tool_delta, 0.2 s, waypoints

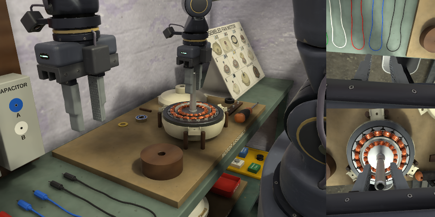R 76 248 789, -3 100 2, 55 0 84, 36. L -122 176 417, 0 100 0, 56 0 83, 34. Base. Camera 405, -1 37 93, 100 3 0

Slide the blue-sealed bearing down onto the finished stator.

R500499492500500500522 L500500500500500500500 B500500500
